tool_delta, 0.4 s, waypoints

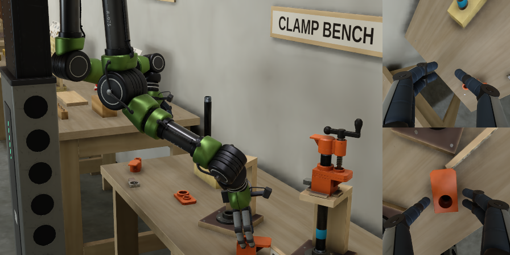R 151 672 1410, 22 97 -4, -19 0 -98, 62, tips 0 -40 145, 12 39 146, -12 39 146. L -103 558 2127, 32 91 27, -44 40 -80, 32, tips 0 25 145, 12 -24 146, -12 -24 146. Base. Camera 736, 0 26 97, 100 0 0

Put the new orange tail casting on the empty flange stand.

R493499524500501501501t500500500i500500500m500500500 L500500500500500500501t500500500i500500500m500500500 B500500500
